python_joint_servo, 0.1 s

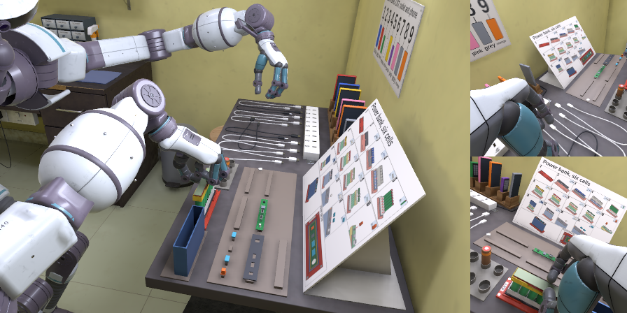R joints 114 40 -72 128 51 -92 83, 669 -16 84, 3 15 -99, 100 0 3, 3, tips 25 40 133, 27 72 136, 9 55 78. L joints 114 70 -59 86 109 -77 -11, 757 444 170, -17 -25 -95, -84 54 1, 30, tips 21 -33 153, 30 -84 155, 6 -83 154. Torso joints 275. Base. Camera 855 -712 578, -14 86 -50, 98 18 4
right.servo_j([1.992, 0.702, -1.248, 2.231, 0.890, -1.602, 1.455])
right.gripper.move(0.003)
right.move_thumb(0.025, 0.040, 0.133)
right.move_index(0.027, 0.072, 0.136)
right.move_middle(0.009, 0.055, 0.078)
left.servo_j([1.982, 1.219, -1.026, 1.510, 1.909, -1.349, -0.184])
left.gripper.move(0.030)
left.move_thumb(0.021, -0.033, 0.153)
left.move_index(0.030, -0.084, 0.155)
left.move_middle(0.006, -0.083, 0.154)
torso.move(0.275)
base.move(0.000, 0.000, 0.000)

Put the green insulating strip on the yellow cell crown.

right.servo_j([1.988, 0.702, -1.250, 2.232, 0.885, -1.600, 1.455])
right.gripper.move(0.000)
right.move_thumb(0.025, 0.045, 0.131)
right.move_index(0.028, 0.067, 0.134)
right.move_middle(0.009, 0.055, 0.079)
left.move_middle(0.006, -0.082, 0.154)
